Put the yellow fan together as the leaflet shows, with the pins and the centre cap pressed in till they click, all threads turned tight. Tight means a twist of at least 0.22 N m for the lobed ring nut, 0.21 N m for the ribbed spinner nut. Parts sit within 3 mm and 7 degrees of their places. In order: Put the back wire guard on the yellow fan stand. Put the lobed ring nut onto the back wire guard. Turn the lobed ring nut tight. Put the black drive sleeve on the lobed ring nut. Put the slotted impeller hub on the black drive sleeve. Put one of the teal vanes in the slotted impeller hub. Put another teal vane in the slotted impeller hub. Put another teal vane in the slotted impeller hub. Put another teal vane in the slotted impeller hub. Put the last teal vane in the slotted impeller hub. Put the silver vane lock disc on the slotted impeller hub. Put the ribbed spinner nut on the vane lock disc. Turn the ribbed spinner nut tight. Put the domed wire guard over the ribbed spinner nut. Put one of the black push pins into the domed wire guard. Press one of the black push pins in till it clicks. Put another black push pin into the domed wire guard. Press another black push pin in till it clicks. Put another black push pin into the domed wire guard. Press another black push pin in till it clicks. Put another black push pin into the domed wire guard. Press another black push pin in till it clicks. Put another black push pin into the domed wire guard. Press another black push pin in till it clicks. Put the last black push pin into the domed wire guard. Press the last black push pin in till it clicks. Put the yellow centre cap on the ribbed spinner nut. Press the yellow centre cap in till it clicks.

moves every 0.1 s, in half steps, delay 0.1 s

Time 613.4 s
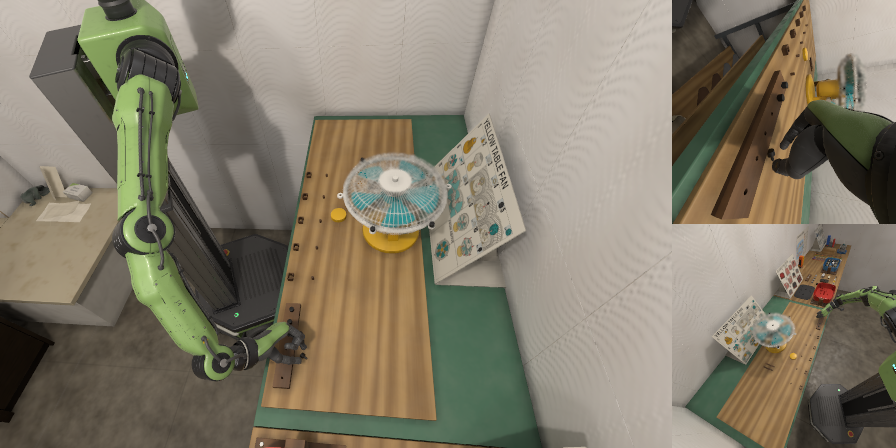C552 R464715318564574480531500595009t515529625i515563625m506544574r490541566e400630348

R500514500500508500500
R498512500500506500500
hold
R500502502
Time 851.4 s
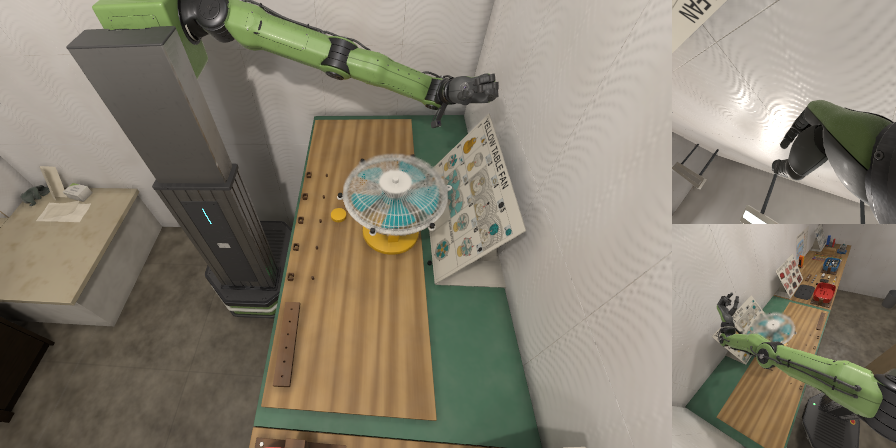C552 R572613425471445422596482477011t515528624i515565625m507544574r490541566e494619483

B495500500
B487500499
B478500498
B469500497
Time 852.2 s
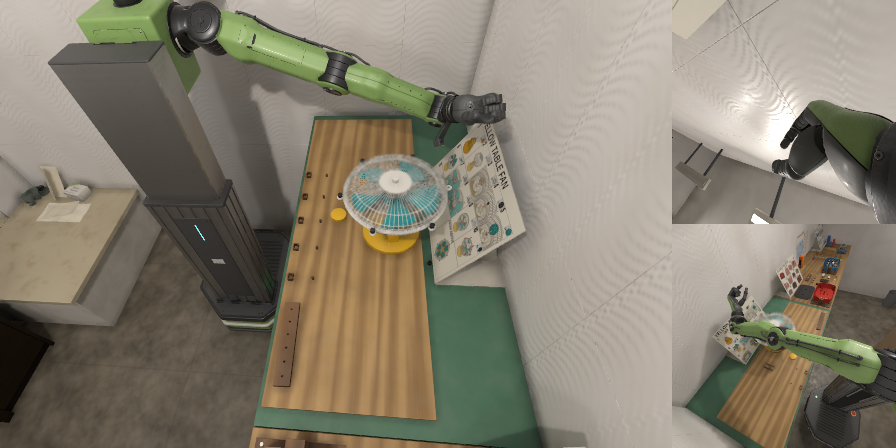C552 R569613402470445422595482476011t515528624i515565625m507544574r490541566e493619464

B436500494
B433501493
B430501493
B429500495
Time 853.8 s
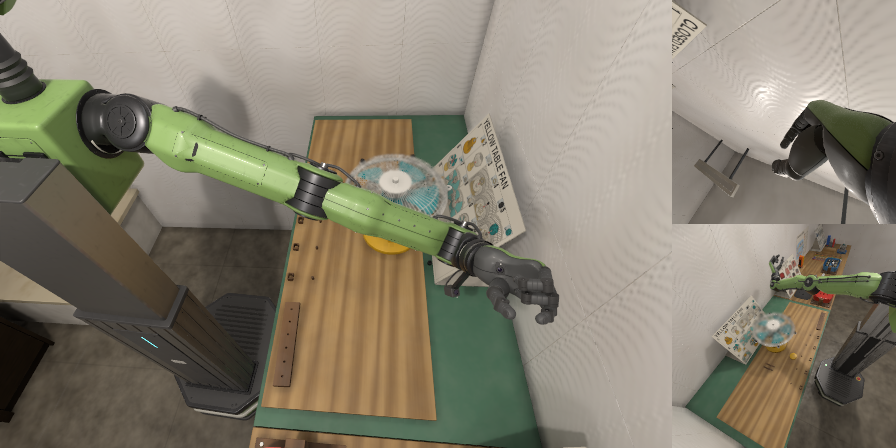C552 R556614297465445424594482470011t515528624i515565625m507544574r490541566e483619362

B501500481
B501500462
R498500492 B500500446
B500500439
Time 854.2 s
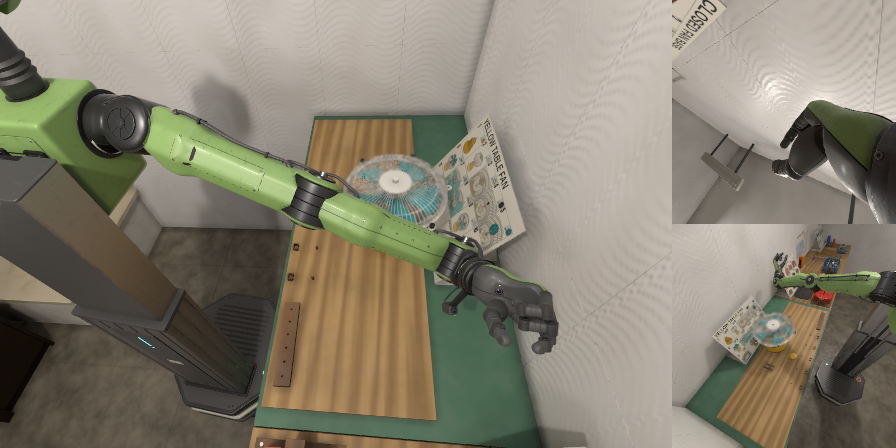C552 R552613289461445426592481466011t515528624i515565625m507544574r490541566e482619355

B500500438
B500500445
B500500457
B500500475
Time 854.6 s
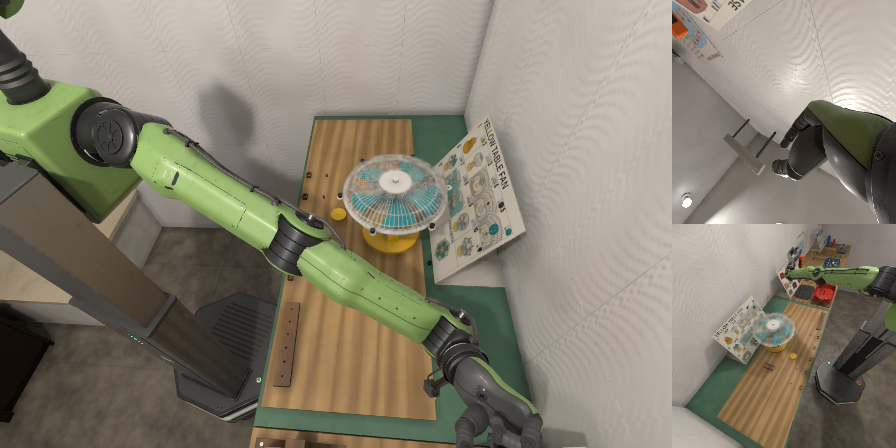C552 R531613252448445435584482448011t515528624i515565625m507544574r490541566e477619333

R501500504
R504500505
hold
hold
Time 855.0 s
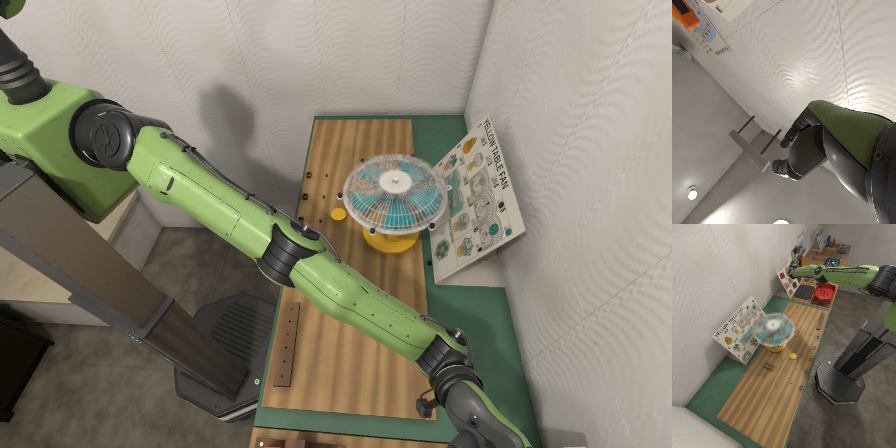C552 R528613247446445437582482446011t515528624i515565625m507544574r490541566e475619328

hold
hold
R512506511501498504500
R525516528502494508500
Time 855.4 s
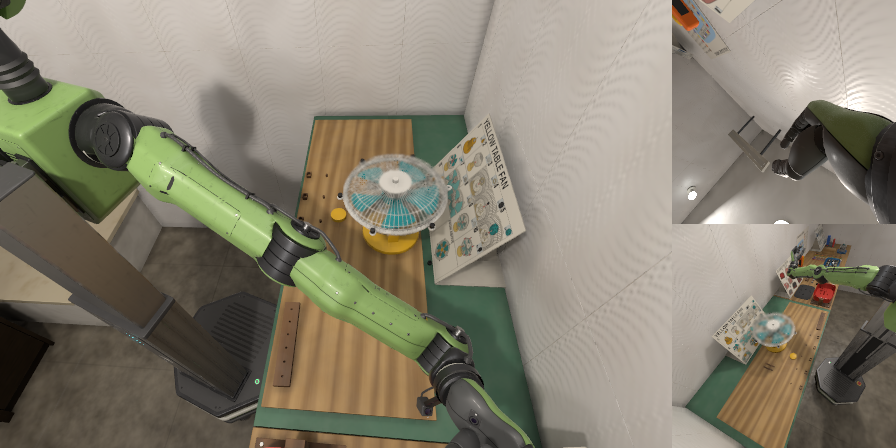C552 R528613248446445436582482446011t515528624i515565625m507544574r490541566e475619329

R541532546504492513500
R549544558508488520500
R555552563509484524500
R555554563512482526500
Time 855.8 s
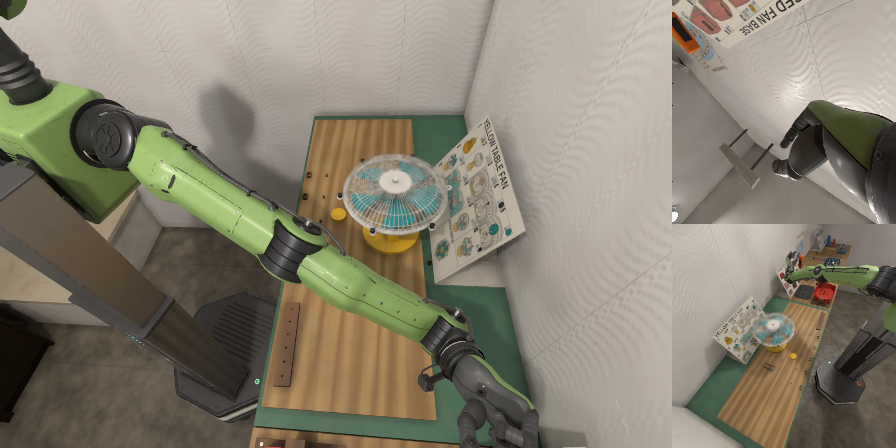C552 R538621258458442430588494452011t515528624i515565625m507544574r490541566e476618329

R552556555513480528500
R551552551512478526500
R548552546512478526500
R544550543512478526500
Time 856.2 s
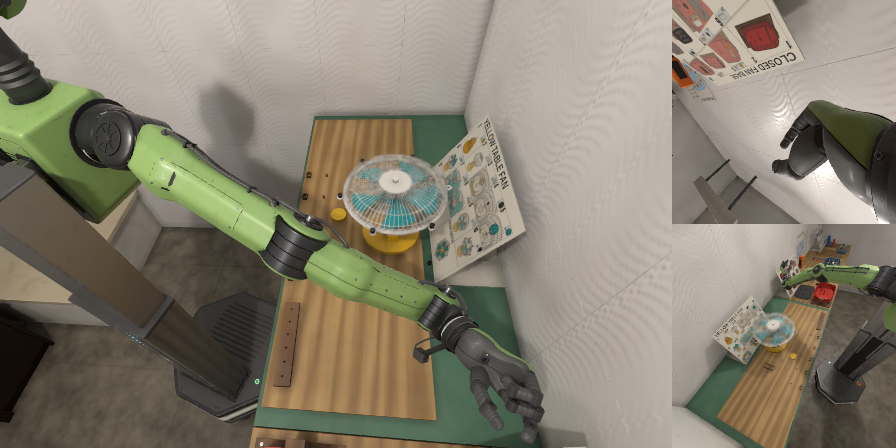C552 R549632268478442422592513464011t515528624i515565625m507544574r490541566e477616330

R542550542514478525500
R539550540514478525500
R539552540514476525500
R537552539514476525500
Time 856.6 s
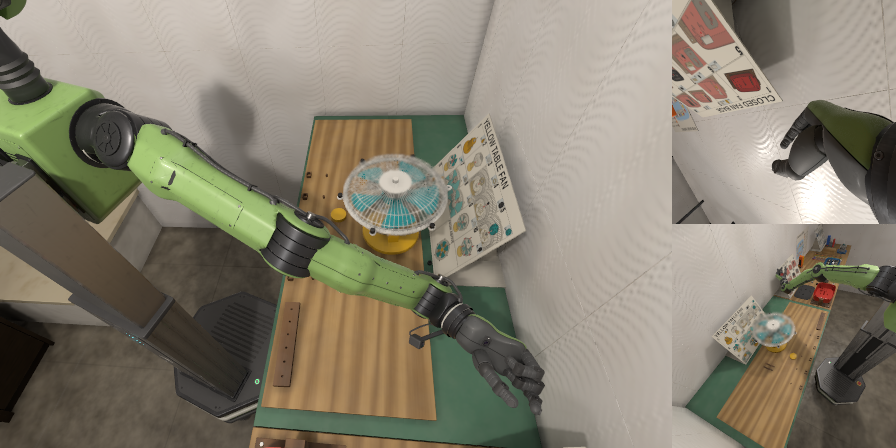C552 R560644278504449414592535484011t515528624i515565625m507544574r490541566e477615330

R533552538513476523500
R528552537513476523500
R526552538513476523500
R526552538514476525500
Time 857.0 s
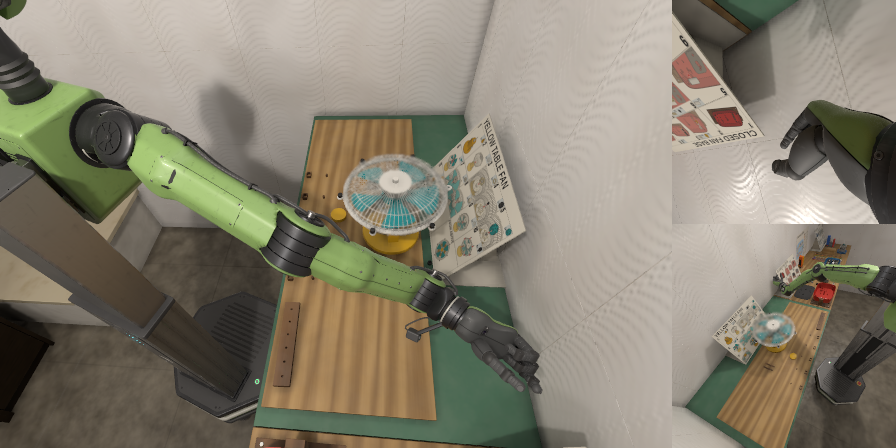C552 R567656286528460413585552504011t515528624i515565625m507544574r490541566e477615330

R522552539514476525500
R519554542515476523500
R515552542515476523500
R513552542515476523500
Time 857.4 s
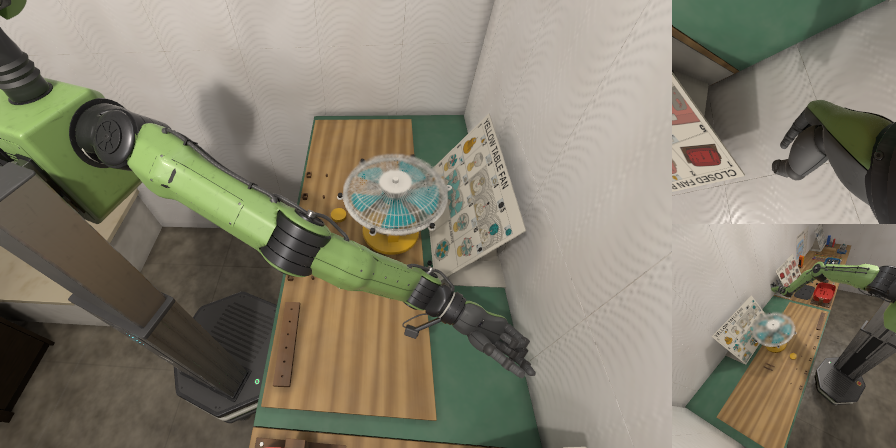C552 R573668295549475416573564524011t515528624i515565625m507544574r490541566e477614330

R511550543516476524500
R507550542515476523500
R503548543515476523500
R499548544515476523500
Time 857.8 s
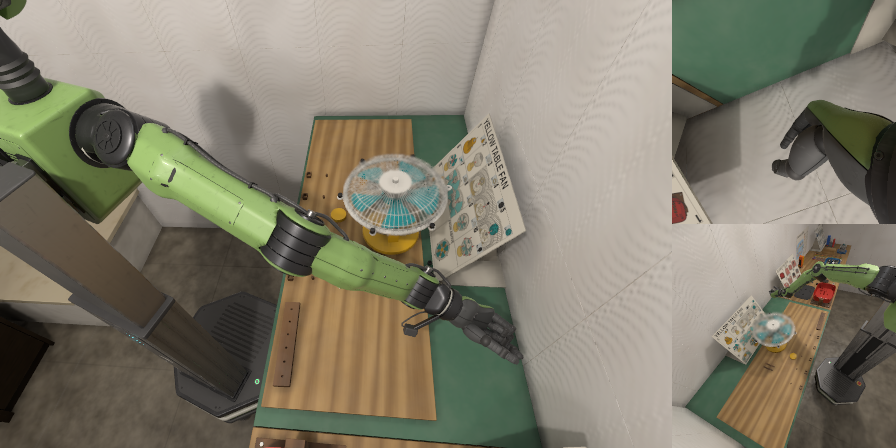C552 R575679305566494425555572542011t515528624i515565625m507544574r490541566e477614330

R494546544515476523500
R493544544515476523500
R489542545517476522500
R484540545517478522500
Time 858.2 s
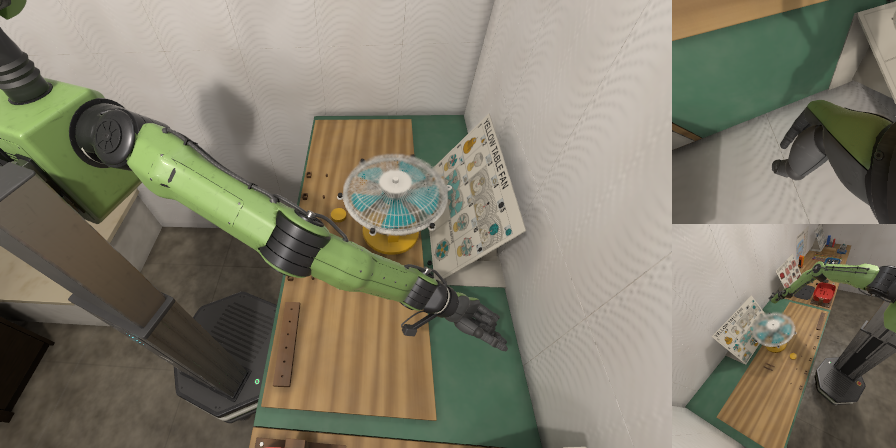C552 R575689314576511436537574556011t515528624i515565625m507544574r490541566e477614330

R482538543517478522500
R479534542517476522500
R475532541518476524500
R470528540517478522500
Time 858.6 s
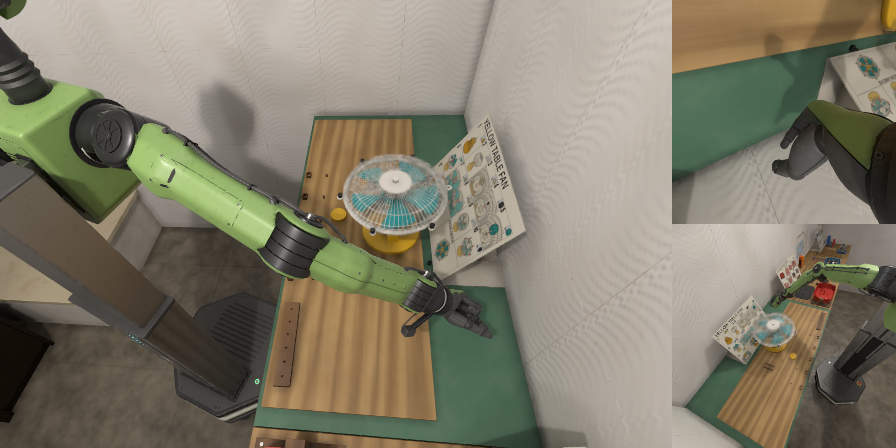C552 R571699325582534454511569571011t515528624i515565625m507544574r490541566e477614329

R469524541517478522500
R464522540517478522500
R464520538518478524500
R461516537518478524500
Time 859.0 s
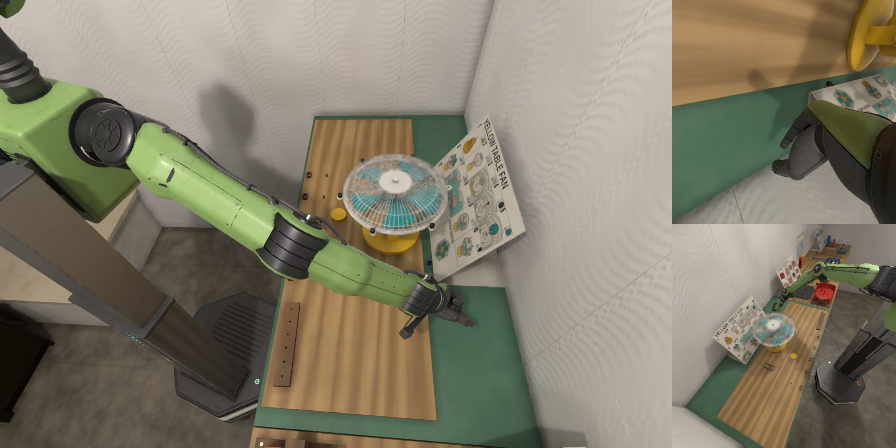C552 R564705334581552473488560579011t515528624i515565625m507544574r490541566e476614329

R459512536517478522500
R454508535519478521500
R451506532520478523500
R451502530520480523500
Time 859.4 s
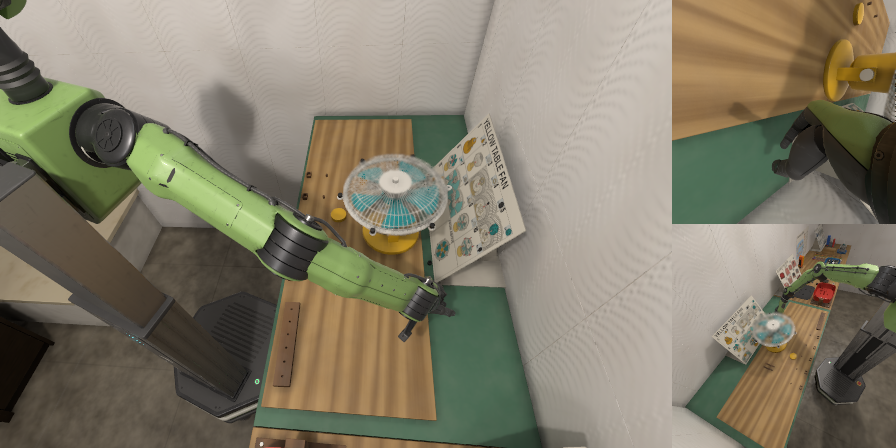C552 R554708343574568494465545582011t515528624i515565625m507544574r490541566e476614328

R452498527519480521500
R452494527518482519500
R454492527518484519500
R456492526518486518500
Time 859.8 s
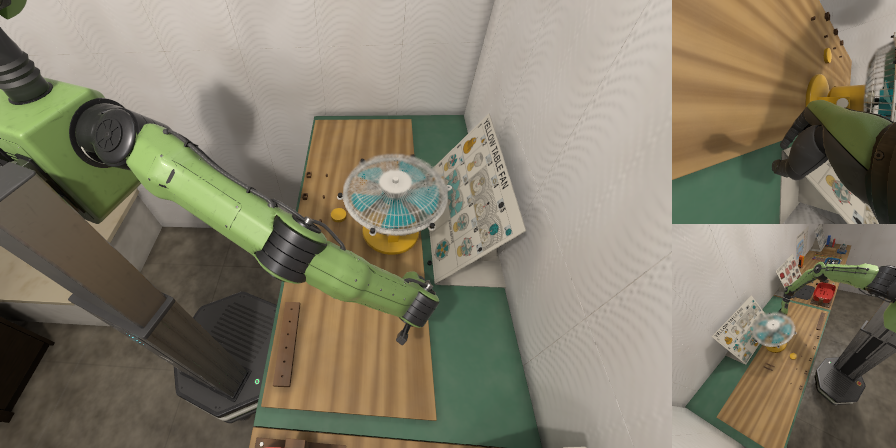C552 R544708349562578514448527581011t515528624i515565625m507544574r490541566e476615328

R466500531518490511500
R478506538518496505500
R494514544516506499500
R508518546513512494500
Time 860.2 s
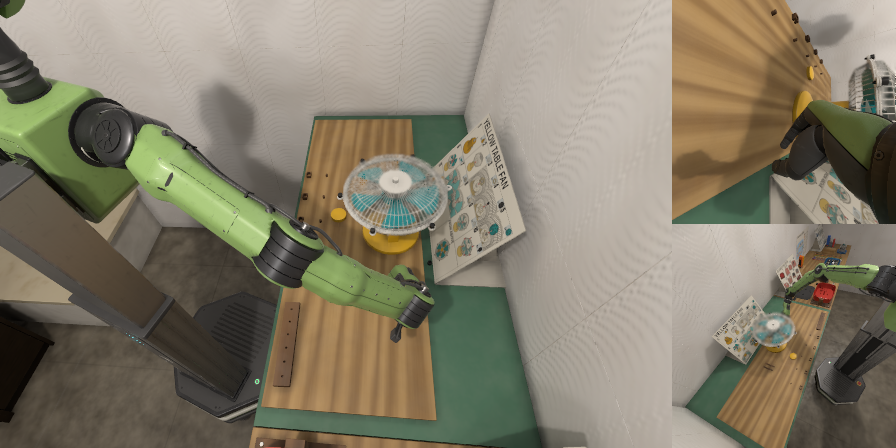C552 R537708356555579526442514580011t515528624i515565625m507544574r490541566e474617327

R515520548512516490500
R519518549512518490500
R519516549512520490500
R518514547512520490500
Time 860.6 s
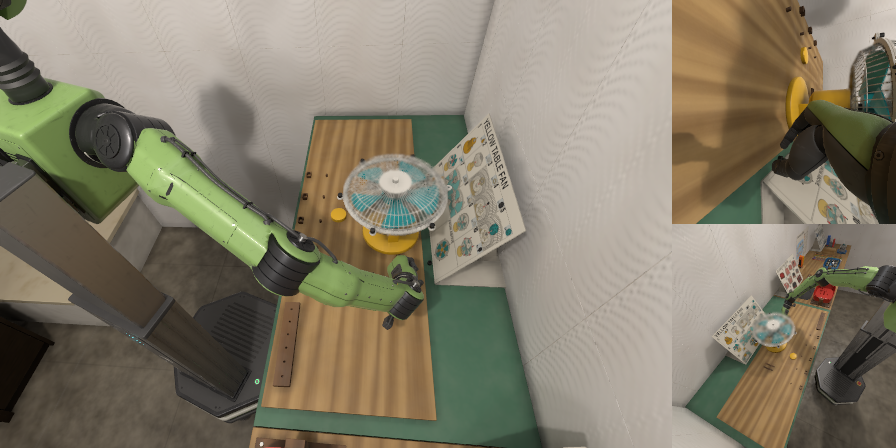C552 R540712366562573527452509587011t515528624i515565625m507544574r490541566e472624327

R515510537508516493500
R511506528507510496500
R505504515504504499500
hold
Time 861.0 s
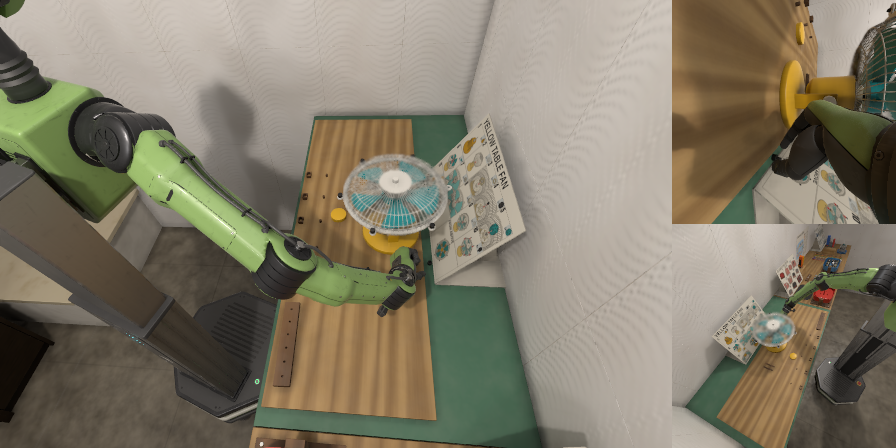C552 R544714374569568524463504593011t515528624i515565625m507544574r490541566e470630328

R502500499500500500500
hold
R501498502
R504500507502504501500
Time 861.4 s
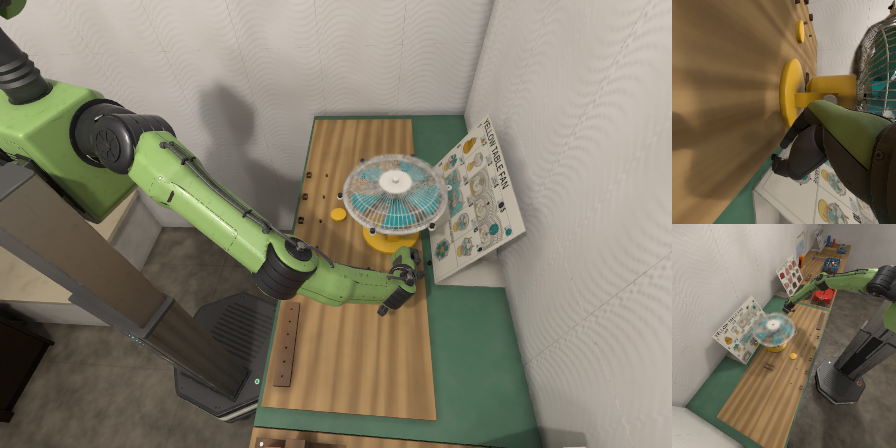C552 R544715374569568524463504593011t515528624i515565625m507544574r490541566e470630328

R508502512507510502500
R512506519509516503500
R516506524511520503500
R519508528509522503500
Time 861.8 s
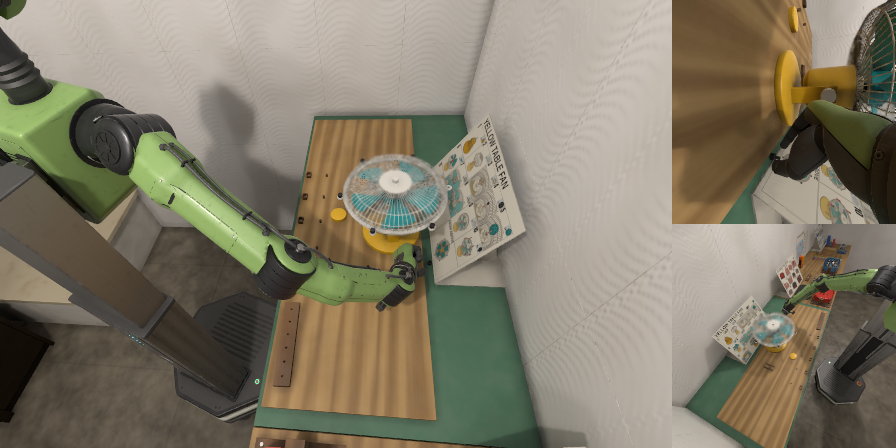C552 R546715377570568522472499596011t515528624i515565625m507544574r490541566e469633330

R518508526505524503500
R517508522498524501500
R515506514492522500500
R511508509493518498500
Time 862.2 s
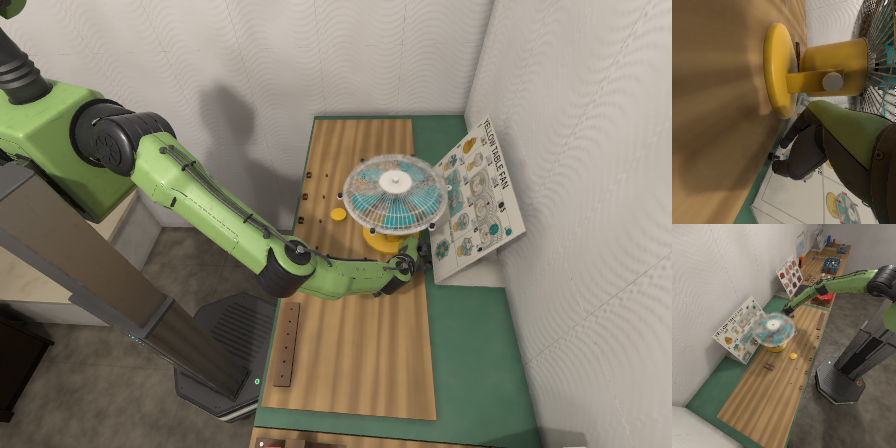C552 R550717382572569511489497599011t515528624i515565625m507544574r490541566e469637332

R510510505495514497500
R507510504497512497500
R507508502499508498500
R504504501
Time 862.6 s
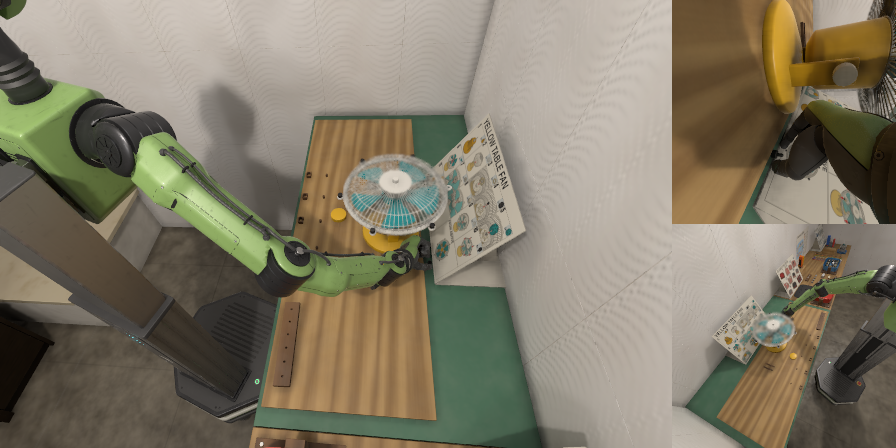C552 R552719383573568501499500600011t515528624i515565625m507544574r490541566e468639333

hold
hold
hold
R501504502504502501500
R501506502506502500500
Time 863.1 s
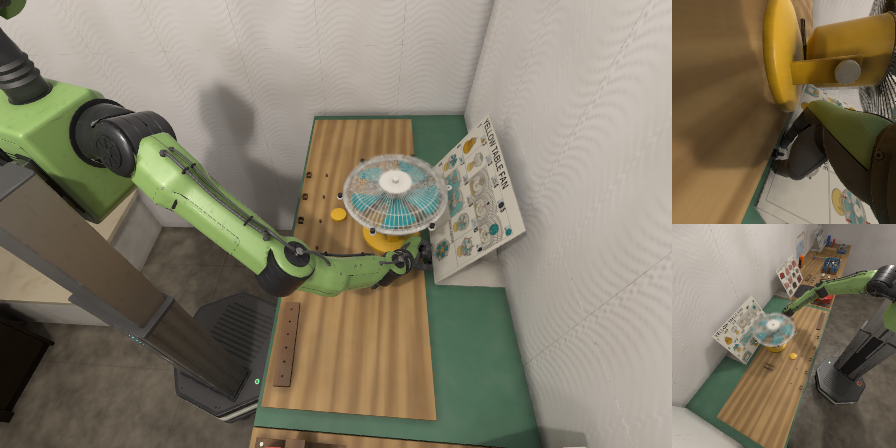C552 R552719383574568500500500600011t515528624i515565625m507544574r490541566e468640334

R501508502
R502506501501500498500
R502504499
hold
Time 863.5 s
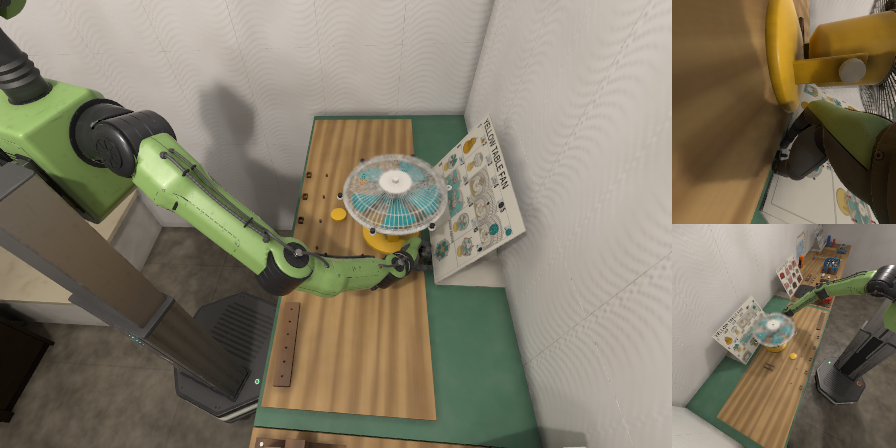C552 R553721383574567502501497600011t515528624i515565625m507544574r490541566e467642336

hold
R504502499500500500500t500504500i501496500
R506504500501500498500t500505500
Ri501495500
Rt499505500i500495500
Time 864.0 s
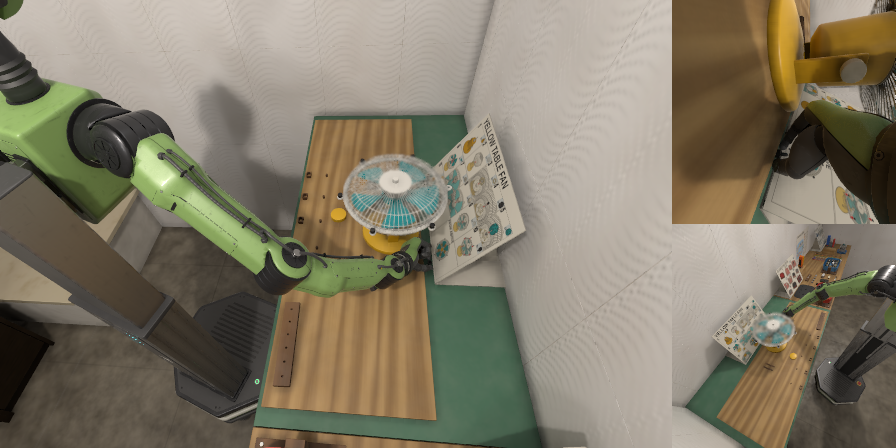C552 R553721383575566502501496600008t516530625i516562625m507544574r490541566e466643336

R506504500t499506500i500496500
Ri500495500
Rt500507499i501495500
Rt500505499i500498500
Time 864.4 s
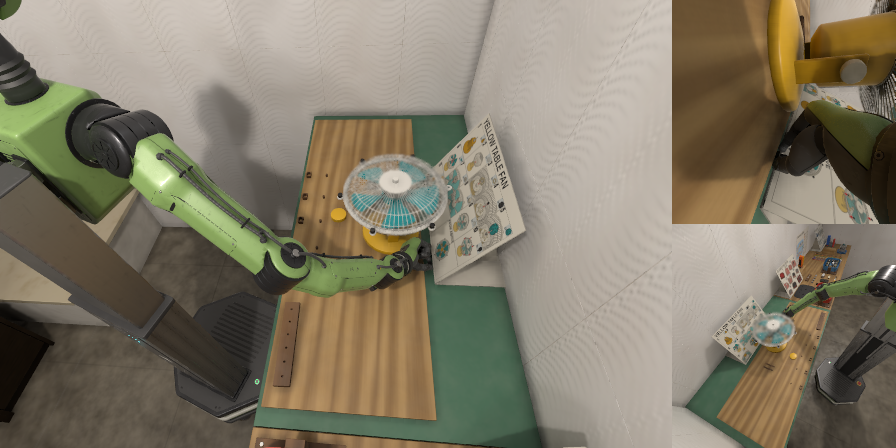C552 R553721383575566501501496600004t515532625i516558626m506544574r490541566e466643337

Rt500509497i501495498m500500499r500500499
Rt500513496i501491496m500500497r500500497
Rt501514496
Ri502491497m500500497r500500497
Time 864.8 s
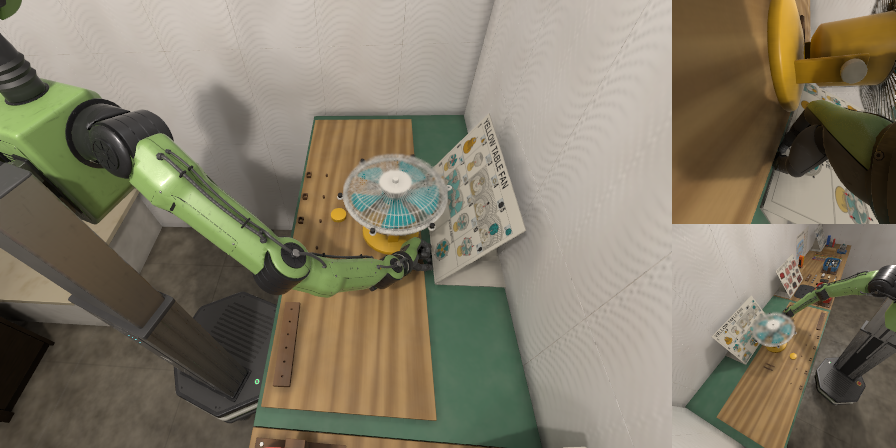C552 R553721383575566501502497600003t515532625i516555625m506544573r490541564e466643337

Rm500500497r500500497
R509502503m500500497
R514498504499498498500i501492497m500500497r500500497
R513492502500496500500
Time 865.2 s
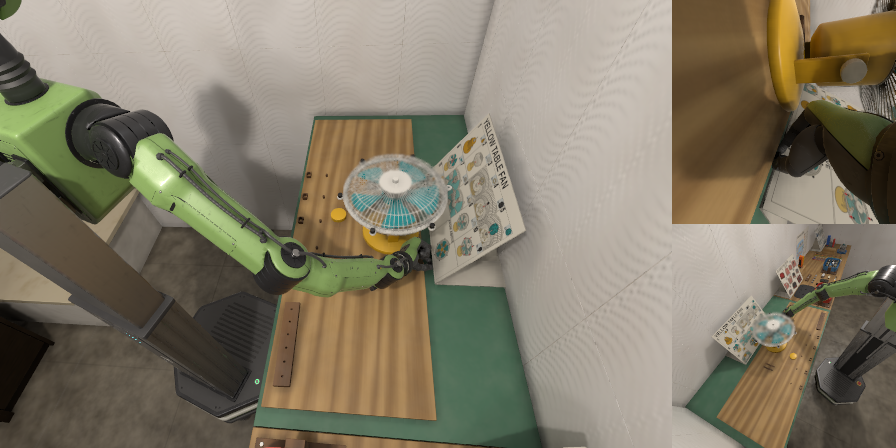C552 R553720383575566501502497600003t516531625i517555625m507544569r490541561e466643337

R509490503t499515496m500500497r500500497
R504488499501494504500
R500486500501492504500m500500497r500501497
R493486498501490502500
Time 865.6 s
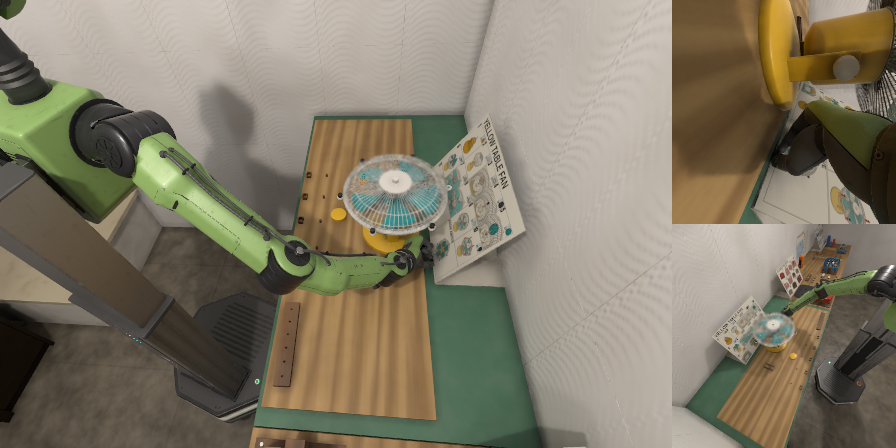C552 R554719383574567502500497600001t518534625i516557625m507544566r490541558e468641336

R489490497501492502500t500511497m500501497
Rr499501499
R498498501500498500500
hold
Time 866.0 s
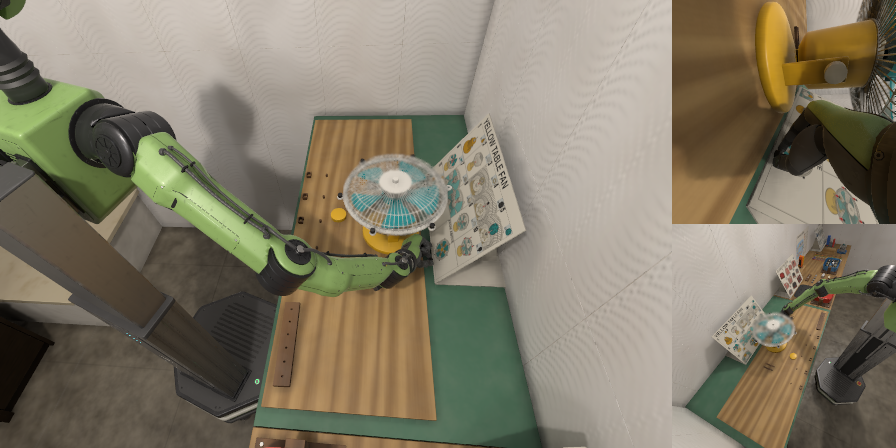C552 R553717383573568506495496600002t516534625i516557626m507545563r490542556e469638334

hold
R494496495500494500500t502511497r500501500
R489494493499488498500
R483494486499480496500
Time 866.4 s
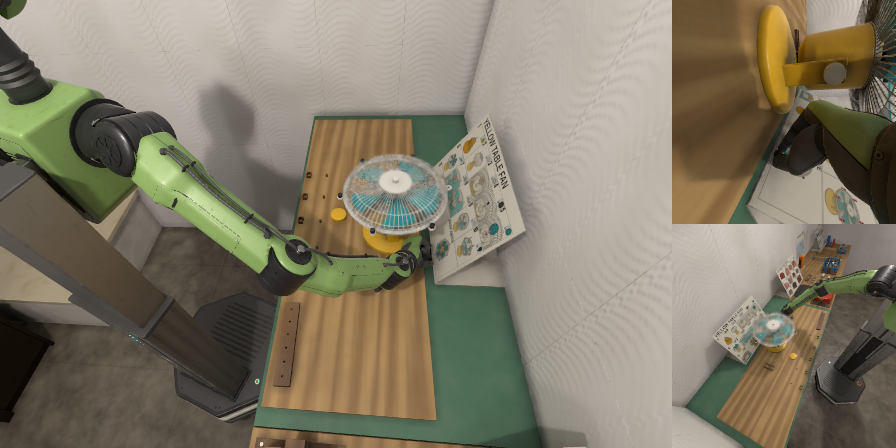C552 R552716383573568509491497600002t517534625i516557626m507545563r489543556e469638334

R478494482499474496500
R475490474496470495500
R472488469493468496500
R470488463489470499500
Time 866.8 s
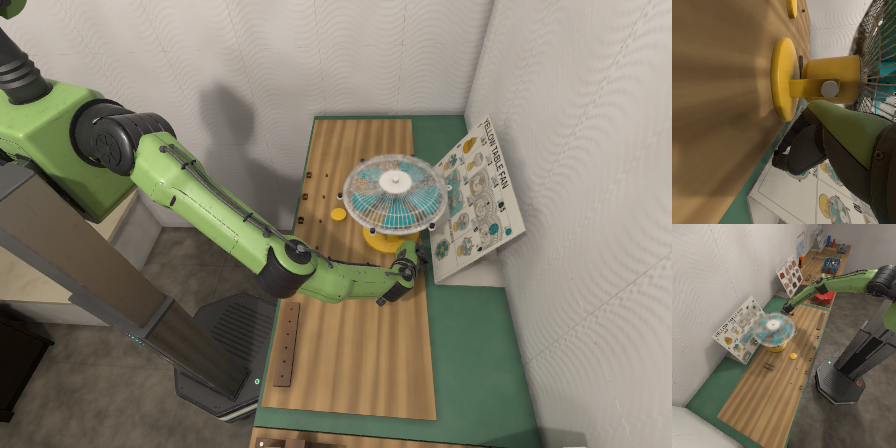C552 R549715379572566520475499597002t517534625i516557626m507545563r489543556e469635331

R468488457486472502500
R465484452485472507500
R461482449486472515500
R462482451488480522500
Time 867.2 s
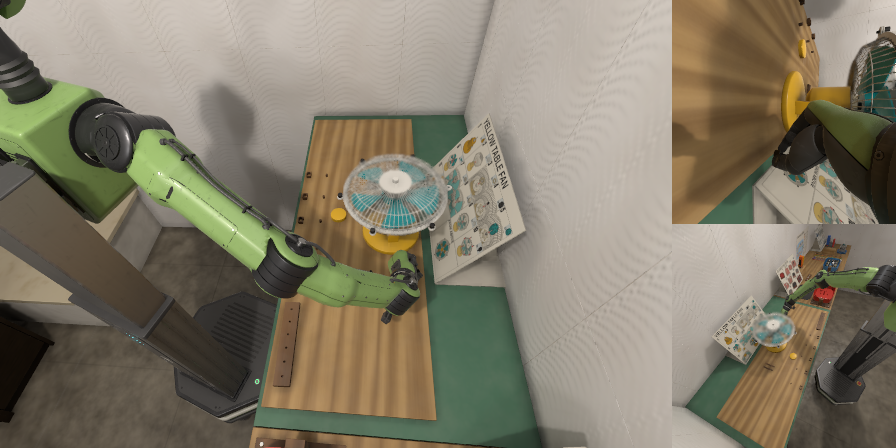C552 R540712369565570530452507587002t517534625i516557626m507545563r489543556e471627327

R461484455490488528500
R462488466495498531500t502510497
R464492478497508532500
R466496485497514532500
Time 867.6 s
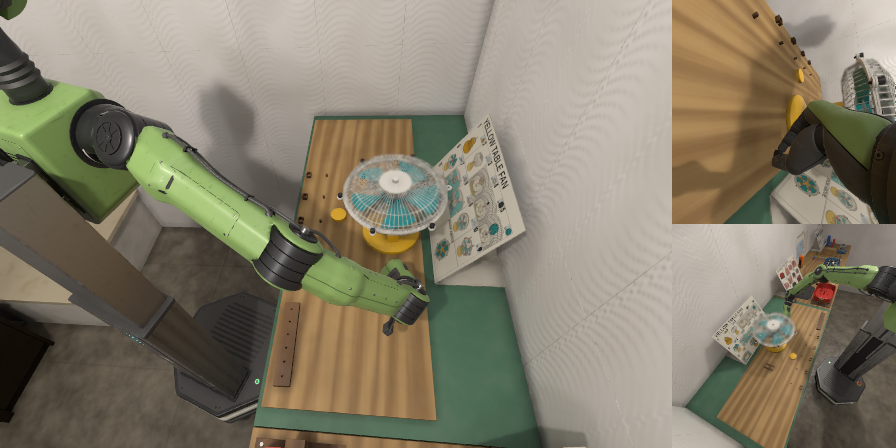C552 R532710361546584529445501584002t518534625i516557626m507545563r489543556e474619326

R470498490499516532500
R472500492501518531500
R474500491499518532500
R474502489499518530500
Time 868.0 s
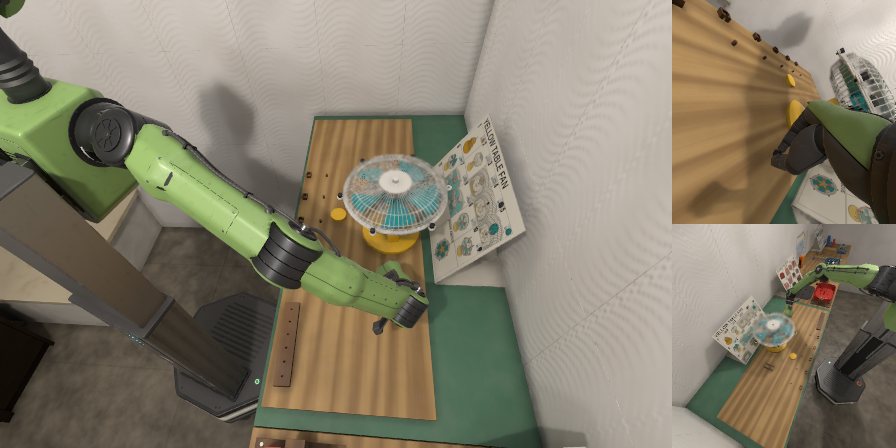C552 R525710358529593524457490590002t519534625i516557626m507545563r489543556e474617326

R474502491499518530500
R474500491499518530500
R476500491498520528500
R474500491498520528500
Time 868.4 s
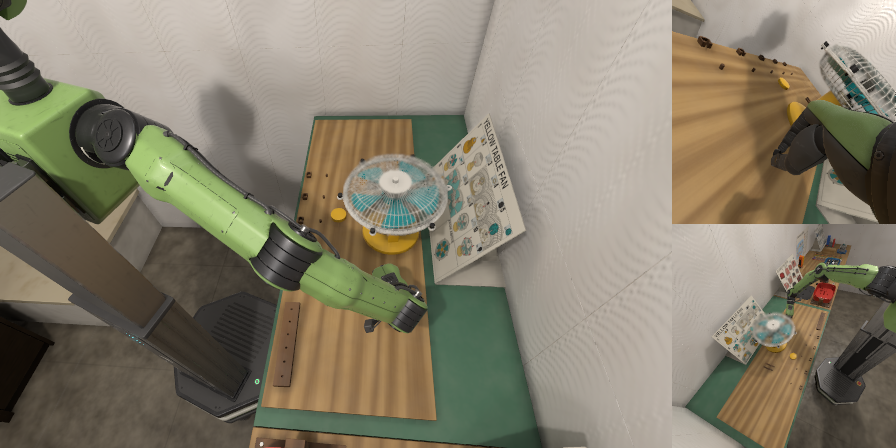C552 R519710356511597520473484595002t519534625i516557626m507545563r489543556e474617325

R472502490498520528500
R474502489498522528500
R474502491498522528500
R474502491496522528500
